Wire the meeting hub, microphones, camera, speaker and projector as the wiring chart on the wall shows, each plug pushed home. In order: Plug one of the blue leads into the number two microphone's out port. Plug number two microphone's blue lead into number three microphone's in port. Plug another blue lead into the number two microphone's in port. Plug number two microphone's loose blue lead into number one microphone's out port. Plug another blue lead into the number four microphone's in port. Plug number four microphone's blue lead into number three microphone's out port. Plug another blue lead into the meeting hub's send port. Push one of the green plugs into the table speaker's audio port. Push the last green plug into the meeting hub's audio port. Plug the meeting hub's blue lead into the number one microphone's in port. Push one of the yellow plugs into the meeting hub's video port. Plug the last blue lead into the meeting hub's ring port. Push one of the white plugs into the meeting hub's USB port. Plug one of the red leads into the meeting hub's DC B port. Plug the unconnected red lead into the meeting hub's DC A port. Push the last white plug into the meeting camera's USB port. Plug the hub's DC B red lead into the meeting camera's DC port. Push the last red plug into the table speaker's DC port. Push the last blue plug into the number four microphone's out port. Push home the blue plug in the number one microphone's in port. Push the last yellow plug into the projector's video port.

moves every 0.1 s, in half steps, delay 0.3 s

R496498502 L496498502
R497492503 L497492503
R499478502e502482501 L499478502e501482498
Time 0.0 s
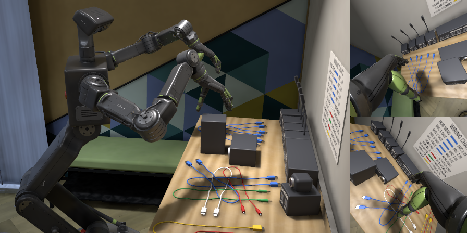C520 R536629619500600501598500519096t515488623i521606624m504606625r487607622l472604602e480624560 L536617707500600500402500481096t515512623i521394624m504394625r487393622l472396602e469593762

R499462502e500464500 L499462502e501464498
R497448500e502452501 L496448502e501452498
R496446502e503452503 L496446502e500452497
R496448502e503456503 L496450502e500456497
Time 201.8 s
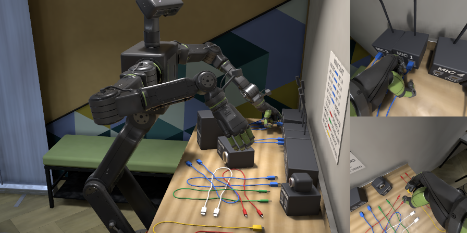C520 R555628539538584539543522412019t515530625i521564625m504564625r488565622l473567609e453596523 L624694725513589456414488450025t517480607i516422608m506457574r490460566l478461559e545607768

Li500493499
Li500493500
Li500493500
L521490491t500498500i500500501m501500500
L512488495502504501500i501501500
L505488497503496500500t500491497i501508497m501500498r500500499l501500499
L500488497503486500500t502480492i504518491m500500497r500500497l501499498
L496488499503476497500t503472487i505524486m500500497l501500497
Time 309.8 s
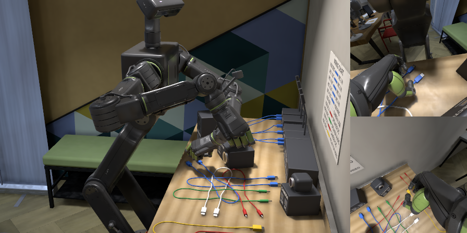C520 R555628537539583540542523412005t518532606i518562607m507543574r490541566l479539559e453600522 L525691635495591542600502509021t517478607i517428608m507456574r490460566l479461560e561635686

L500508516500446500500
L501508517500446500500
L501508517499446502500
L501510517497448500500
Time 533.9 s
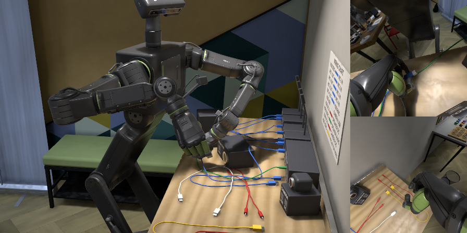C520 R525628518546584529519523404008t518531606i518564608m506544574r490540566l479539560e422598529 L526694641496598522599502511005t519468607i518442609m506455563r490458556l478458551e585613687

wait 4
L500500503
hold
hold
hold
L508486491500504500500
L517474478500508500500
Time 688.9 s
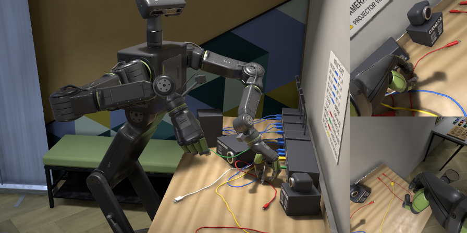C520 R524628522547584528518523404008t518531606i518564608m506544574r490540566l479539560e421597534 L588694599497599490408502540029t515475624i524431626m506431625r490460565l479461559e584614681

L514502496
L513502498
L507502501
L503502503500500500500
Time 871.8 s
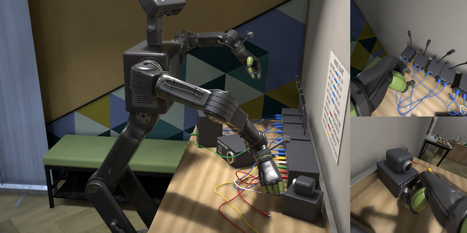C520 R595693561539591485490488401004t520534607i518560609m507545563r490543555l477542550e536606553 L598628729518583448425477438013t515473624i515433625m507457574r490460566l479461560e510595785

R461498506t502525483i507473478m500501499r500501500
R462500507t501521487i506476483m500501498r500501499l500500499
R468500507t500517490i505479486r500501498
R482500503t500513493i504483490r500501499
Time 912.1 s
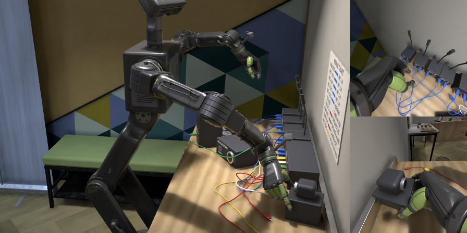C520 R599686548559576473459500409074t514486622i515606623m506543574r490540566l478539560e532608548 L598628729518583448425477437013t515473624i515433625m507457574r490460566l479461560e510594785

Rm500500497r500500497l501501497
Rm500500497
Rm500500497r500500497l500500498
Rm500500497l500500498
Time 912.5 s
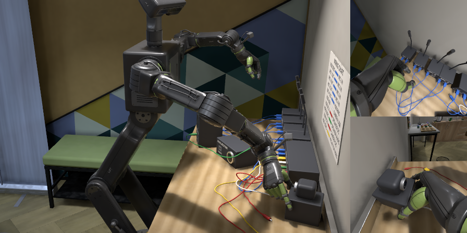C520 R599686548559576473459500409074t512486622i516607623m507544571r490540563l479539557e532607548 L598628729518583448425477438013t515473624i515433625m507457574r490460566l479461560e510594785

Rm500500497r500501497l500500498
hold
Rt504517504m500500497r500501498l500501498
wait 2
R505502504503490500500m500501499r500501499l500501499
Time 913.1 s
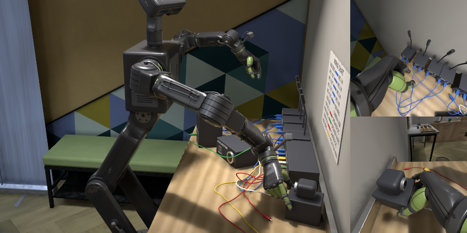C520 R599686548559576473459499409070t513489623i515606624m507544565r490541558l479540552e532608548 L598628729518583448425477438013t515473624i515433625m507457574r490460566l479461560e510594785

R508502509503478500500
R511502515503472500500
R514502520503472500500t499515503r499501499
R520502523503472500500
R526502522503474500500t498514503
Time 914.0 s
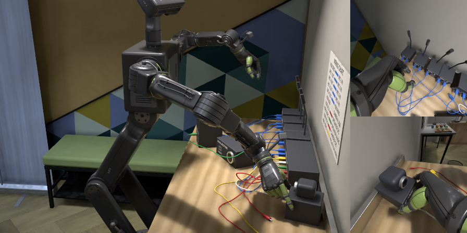C520 R599685549563576486479499402065t516496625i511607622m507545563r490543556l478542550e529605544 L597628728519583448425478438013t515473624i515433625m507457574r490460566l479461560e511594785

hold
hold
hold
hold
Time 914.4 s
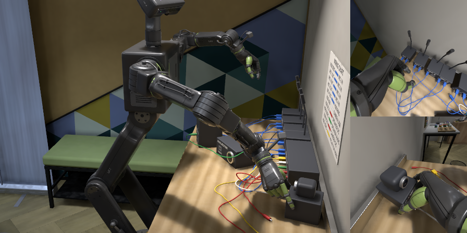C520 R599685551564576487481500402065t515495625i510607622m507545563r490543556l478542550e528605544 L597628729519583448425478438013t515473624i515433625m507457574r490460566l479461560e510594785

hold
hold
hold
R516504506502504501500t501509502i503486505
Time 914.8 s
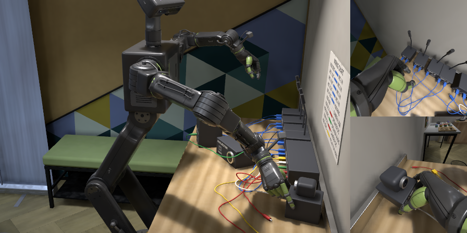C520 R600685551564576488482500402065t514495625i510607622m507545563r490543556l478542550e529605544 L597628729519583448425478437013t515473624i515433625m507457574r490460566l479461560e510594785

R510504504502516501500t501502501i501496502
R504506501500526500500t501499500i500501500
R498506499500530500500t502499500i499502499
R504506495500524500500t504500500i499502498
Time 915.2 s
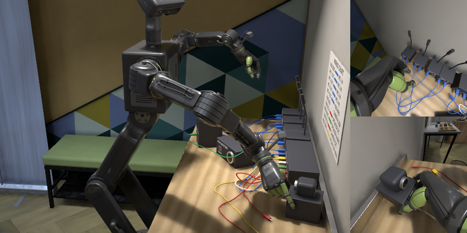C520 R600685551564576487480500402066t513494625i511607622m507545563r490543556l478542550e529605545 L597628729519583448425478437013t515473624i515433625m507457574r490460566l479461560e510594785

R511504491498512499500
R513502488498506496500
R515500489500502494500t506504502
R515500492t507505502
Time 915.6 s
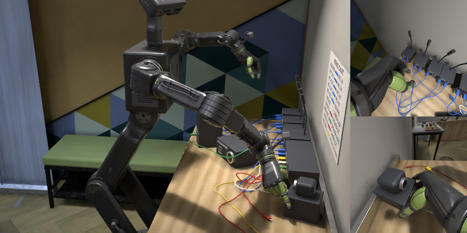C520 R600686551561576477464500407074t509488623i511611621m507545563r490543556l478542550e532608548 L598628729518583448425477437013t515473624i515433625m507457574r490460566l479461560e510594785

R515500495500502497500t508507503i499500500
Rt509509503
Rt510509503
Rt510509503
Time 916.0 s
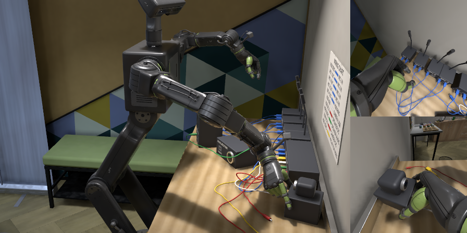C520 R600686550562574474462500408077t509486622i511611621m507545563r490543556l478542550e532608549 L597628729519583448425477438013t515473624i515433625m507457574r490460566l479461560e510594785

Rt509508502i499497501
Rt509508502
Rt509506501i499496501m500499498
R512500495t507504501
hold
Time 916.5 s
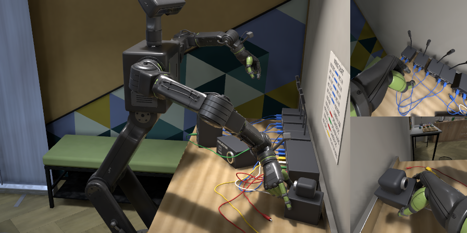C520 R600686550562574473461499408072t513491623i511613620m507545564r490543556l478542550e533609550 L597628729519583448425477438013t515473624i515433625m507457574r490460566l479461560e510594785

Rt498516503i504476507m499498509r500497509l501498508
Rt495531502i505462507m499498507r500498507l501498506
Rt497545498i506449503m499500503r500499503l501499503
Rt499545497i504448502m500501498r500500497l500501498
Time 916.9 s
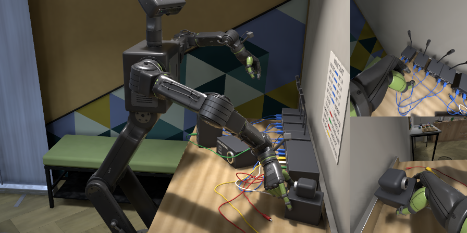C520 R601686549562574473460500408070t519493624i510610621m507545564r490543556l478541551e533609550 L597628729518583448425477438013t515473624i515433625m507457574r490460566l479461560e510594785

Rt501542497m500500497r500500497
Rm500500497r500501497l500501498
Rt503541497i503453501m500500497r500501497l500501498
hold
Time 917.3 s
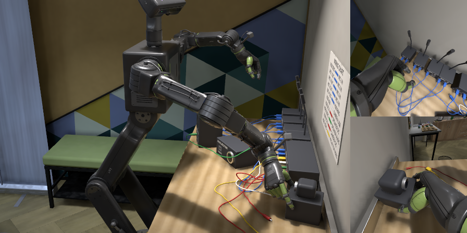C520 R601686549562574473460500408059t515499624i514603623m507544568r490541560l479540555e533609549 L598628729518583448425477438013t515473624i515433625m507457574r490460566l479461560e510594785

hold
Rm500500497r500501498l500501498
hold
hold
Rt503541497i502455501m500500498
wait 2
Rt504541497
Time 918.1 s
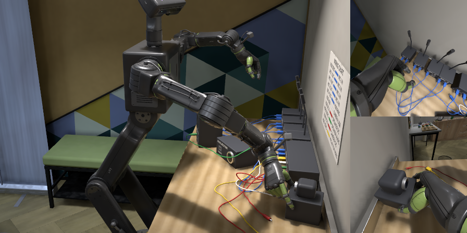C520 R601686549562574474460501408059t516500624i513602623m507545564r490543556l478542551e532609549 L598628729518583448425477438013t515473624i515433625m507457574r490460566l479461560e510594785

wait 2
R503500503
R496500505500496500500
R492498506501490498500
R489498509501484498500
R491498516501476498500
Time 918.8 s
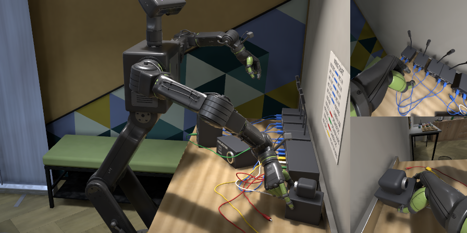C520 R601686549562574474460500408059t518500624i513601623m507545564r490543556l478542551e532609549 L598628729518583448425477437013t515473624i515433625m507457574r490460566l479461560e510594785

R494498519501470498500e492486488
R499498520501470498500
R500498518501476498500
R498498517501484498500
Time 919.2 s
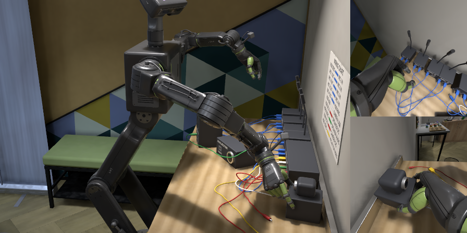C520 R601686550564574481472500404058t520500624i513601623m507545563r490543556l478542551e530607547 L598628728518583448425477437013t515473624i515433625m507457574r490460566l479461560e510594785

hold
hold
hold
hold
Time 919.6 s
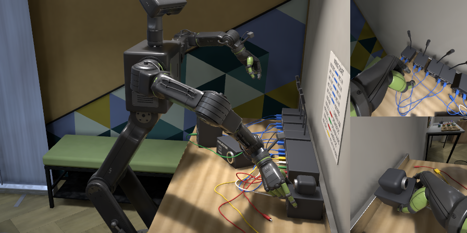C520 R601686552566574490485499401058t520500624i513601623m507545563r490543556l478542551e529605545 L598628728518583448425477437013t515473624i515433625m507457574r490460566l479461560e510594785

Rt500542497i504456501
hold
hold
R500498500501500498500
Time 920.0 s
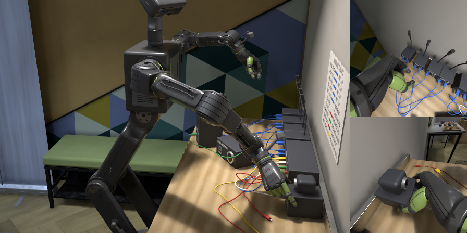C520 R601686553566574490486500401058t519500624i513601623m507545563r490543556l478542551e529605545 L598628729518583448425477437013t515473624i515433625m507457574r490460566l479461560e510594785

R506498500501502498500
R508498499500504497500
R511498499498504499500
R513498498500504500500
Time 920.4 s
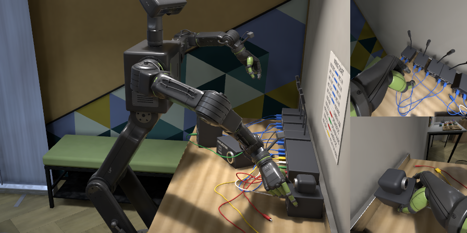C520 R601686554566574491486500401058t518499624i514601623m507545563r490543556l478542551e529605545 L598628729518583448425477437013t515473624i515433625m507457574r490460566l479461560e510594785

R514498499i503458501
R513498498498502499500
hold
hold
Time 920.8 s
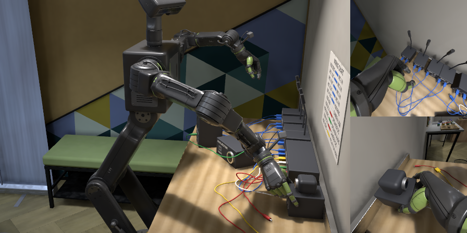C520 R603686553566574489483501401058t517499624i514601623m507545563r490543556l478542551e530605546 L598628729518583448425477438013t515473624i515433625m507457574r490460566l479461560e510594785

hold
Rt503543497i502458501
hold
hold
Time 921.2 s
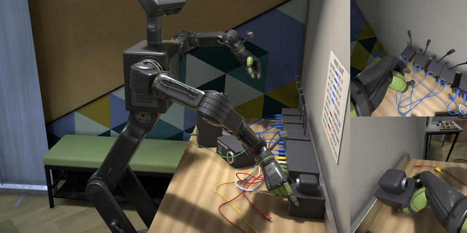C520 R603686553566574488482500402058t517499624i513600623m507545563r490543556l478542551e531606546 L598628729518583448425477438013t515473624i515433625m507457574r490460566l479461560e510594785

hold
R503500497t502533500i502469503
R500500497t500511501i500490502
Rt500499500i500501500
Rt499498500i500503500
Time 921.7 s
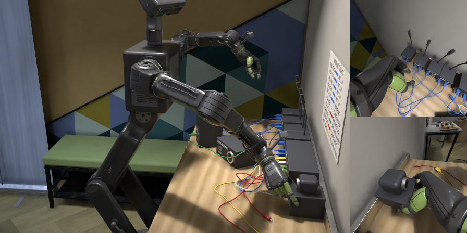C520 R603686554566574488482500402058t518499624i512600623m507545563r490543556l478542551e531606547 L598628729518583448425477438013t515473624i515433625m507457574r490460566l479461560e510594785

Rt499496500i500504500
Rt498490498i502507499m500498504r500500503l501498503
Rt497491498i503503500m499499509r500499503l501497504
Rt496493498i503499501r500498507l500499504
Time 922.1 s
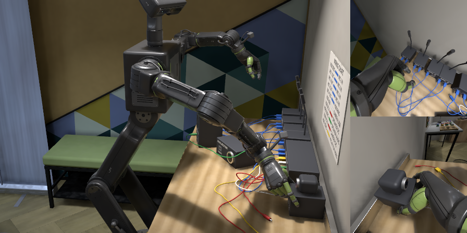C520 R603686554566574488482500402065t518495624i513605622m507545562r490543556l478542551e531606547 L598628729518583448425477438013t515473624i515433625m507457574r490460566l479461560e510594785

Rt498499500i502496502m499500508r500499503l500499503
R500496497t499502501i501494502m499502509r500500502
R486490501i501492503m500501508r500500502l500500502
R470482504t501503501i501491503m500503507l500500502
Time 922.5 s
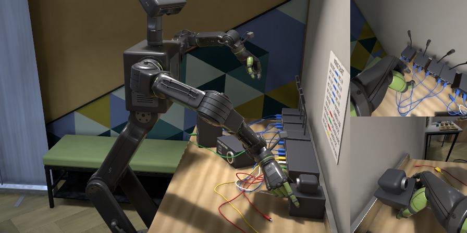C520 R603686554566574488482500402076t515485622i515610621m506543570r490541561l478540555e531606547 L598628729518583448425477438013t515473624i515433625m507457574r490460566l479461560e510594785

R455476506t501503501i500491503m500501501
R450474509i499492502m500500497r500500502l501500502
R454476508t500501500m500499495r500500502
R464480505i499503500
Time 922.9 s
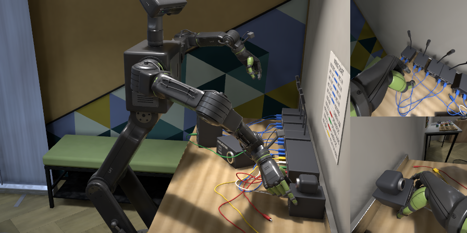C520 R600684554567574488482500402072t515487623i517603624m506544579r490541563l478540557e529604545 L598629729518583448425477437013t515473624i515433625m507457574r490460566l479461560e510594785

R480490501i499507498r500499501l500500501
Ri499507498l500499501
Ri500504499
R497498500
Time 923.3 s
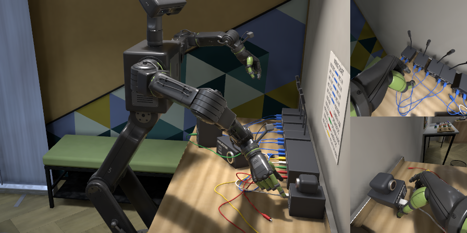C520 R591679556567574488483500401069t516488623i516600625m506544575r490541565l479540559e525602541 L598628729518583448425477438013t515473624i515433625m507457574r490460566l479461560e510594785

hold
Rt500499500
R498498499t501499500
Rt500499500
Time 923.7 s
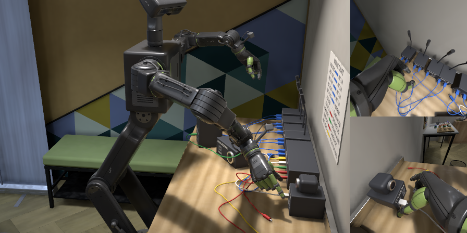C520 R591679556566574488483500402071t516489623i515606624m506544574r490540566l479539560e525601540 L598628729518583448425477438013t515473624i515433625m507457574r490460566l479461560e510594785

R498496499t499507502i499495502
R490484499500502500500t499516501i500489502
R483474496500508503500t500512501i500489501
R479476487502524507500t500510498i500488496
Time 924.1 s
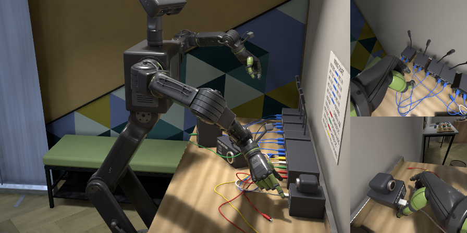C520 R591679556567574488483500402072t516488623i515605624m506544574r490540566l479539560e525601540 L598628729518583448425477437013t515473624i515433625m507457574r490460566l479461560e510594785

R477486478504538514500t500507493i500490491
R477502475506546518500t500512486i500487482
R476516476507548519500t501511484i501489486
R471524478509550521500t501511488i501490491
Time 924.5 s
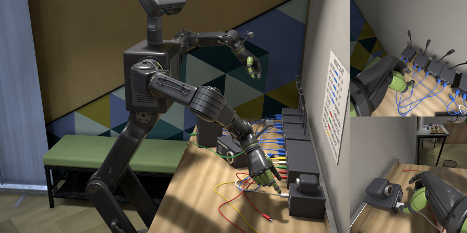C520 R587675554562576481471500404048t515503624i515589624m506544574r490540566l479539560e524599540 L598628729518583448425477438013t515473624i515433625m507457574r490460566l479461560e510594785

R466524481510548519500t501512494i501490498
R468524482510548516500i501495500
R475522483509548511500t500503499i500495500
R482526484509548505500t500499500i500496500
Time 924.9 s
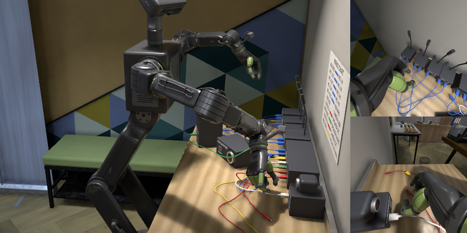C520 R581679549540586467439498421026t516518607i516574607m506544574r490540566l479539560e528602543 L598628729518583448425477437013t515473624i515433625m507457574r490460566l479461560e510594785

R486532485506544502500t500499500
R489534491503530500500t500502500i500498500
R494530495501514498500t501504500
R497516497t500502499i500497499
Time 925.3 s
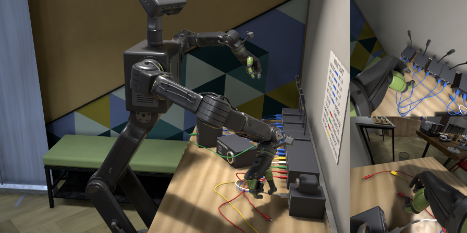C520 R576685545521590462415498447017t517523606i517568608m506544574r490540566l479539560e529608546 L598628729518583448425477437013t515473624i515433625m507457574r490460566l479461560e510594785

Rt501508497i502491496m500500497r500501498l500501498
Rt500502499i500497499m500500499r500501500l501500500
Rt500500501i499503501m500500501r500500501
Rl500500501
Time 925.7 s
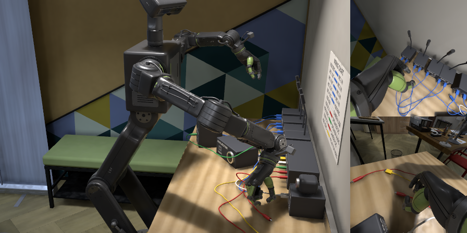C520 R575691545518590461410498456011t517527605i518564606m506544573r490540565l478539559e531612548 L598628729518583448425477438013t515473624i515433625m507457574r490460566l479461560e510594785

hold
hold
R496488499
R494480500
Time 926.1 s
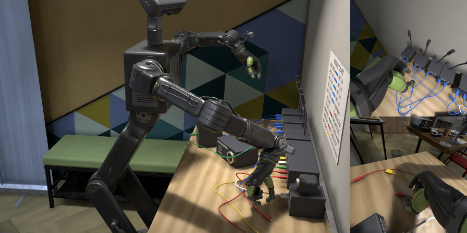C520 R575690545518590461411498455012t517528606i517566607m506544574r490540566l479539560e531612548 L598628729518583448425477437013t515473624i515433625m507457574r490460566l479461560e510594785

hold
R496498502502500501500
R497510500
R497514500
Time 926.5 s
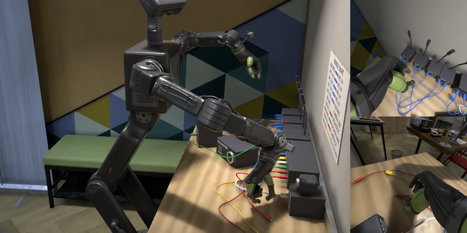C520 R574688545518590461411498455012t517528606i517567607m506544574r490540566l478539560e530611547 L598628729518583448425477438013t515473624i515433625m507457574r490460566l479461560e510594785

R497510497
hold
R497500500
hold
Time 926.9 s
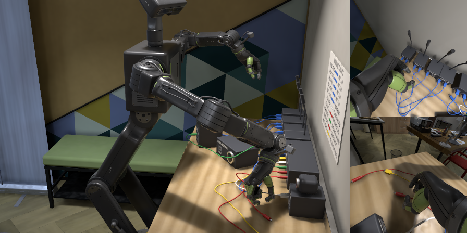C520 R574690545517591462411498455012t517528606i517567607m506544574r490540566l478539560e530612548 L598628729518583448425477437013t515473624i515433625m507457574r490460566l479461560e510594785

hold
R498498499
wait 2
R503508487500496500500i500499500
R508520475498492499500
R509530471498492499500
R507534474500494500500
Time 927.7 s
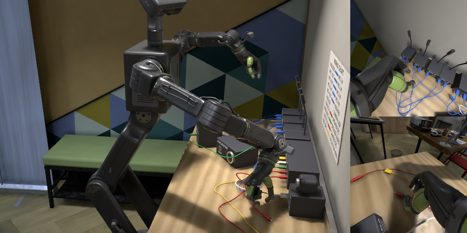C520 R574691545517591462411498455012t517528606i517567607m506544574r490540566l478539560e530612548 L598628729518583448425477438013t515473624i515433625m507457574r490460566l479461560e510594785

R503530484500496500500
R501524493
R500520497
R498520499
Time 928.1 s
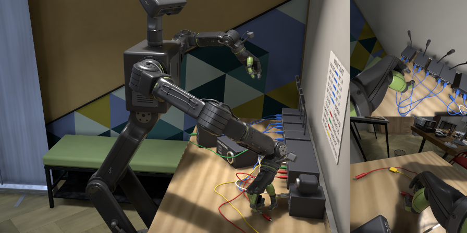C520 R576697540519591462413498451012t517528606i517566608m506544574r490540566l478539560e530615549 L598628729518583448425477437013t515473624i515433625m507457574r490460566l479461560e510594785

hold
R496504499t500500501
hold
hold
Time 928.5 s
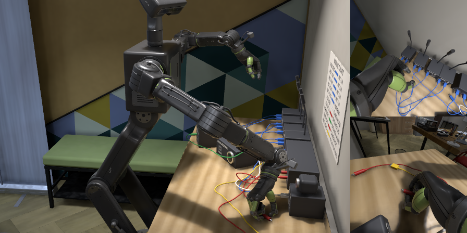C520 R577701539520590462413498450012t517528605i517566608m506544574r490540566l478539560e531618551 L598628729518583448425477438013t515473624i515433625m507457574r490460566l479461560e510594785

hold
Rt499504501i500495500
R497502497500500500500
hold
Rt499503500i500495500
hold
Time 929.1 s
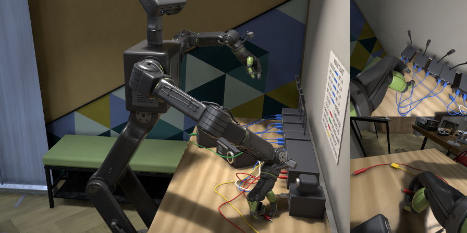C520 R577702540520590462413498450010t518529606i517565608m506544574r490540566l478539560e531618551 L598628729518583448425477437013t515473624i515433625m507457574r490460566l479461560e510594785

Rt499498500i500495500
Rt499496501i500495500
Ri501495500
Ri501495500
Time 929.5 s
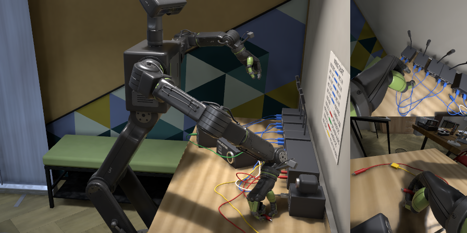C520 R577702539520590462413499450003t518533606i518559608m506544574r490540566l478539560e531618551 L598628729518583448425477438013t515473624i515433625m507457574r490460566l479461560e510594785

Rt500502500i501498499
Rt500509497i501493495m500500497r500500498l501500498
Rt501515494i502488491r500500497
Rt501515493i503487491m500500497l501500497
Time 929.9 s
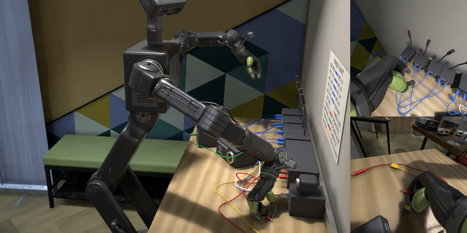C520 R577702539520590462413498450003t518531606i519555608m506544574r490540566l478539560e531618551 L598628729518583448425477438013t515473624i515433625m507457574r490460566l479461560e510594785

R494500498t501516492i503484490m500500497r500500497
Rm500500497r500500497l501500497
Rm500500497r500500497
Rm500500497r500500497l500500498
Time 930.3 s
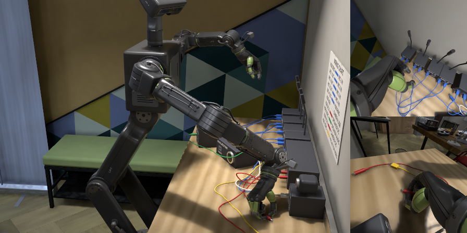C520 R577702540520590462413498450000t518534606i519555607m506544571r490540564l479539557e531618551 L598628729518583448425477438013t515473624i515433625m507457574r490460566l479461560e510594785

Ri503483489m500500497r500500497l500500498
hold
Rm500500497r499501498l500501498
hold
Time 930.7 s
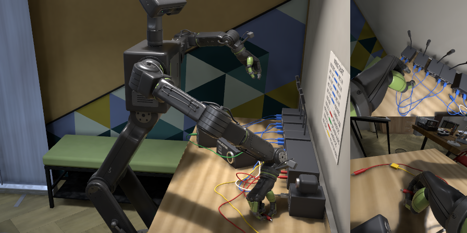C520 R577702539520590462413498450000t518534606i519555608m506544568r491540560l479539554e531618551 L598628729518583448425477438013t515473624i515433625m507457574r490460566l479461560e510594785

hold
R497486500501498498500m500501498r500501499l500501499
R497468500501494498500
R496454505505482494500t501514492i503485490r500501499e483456464
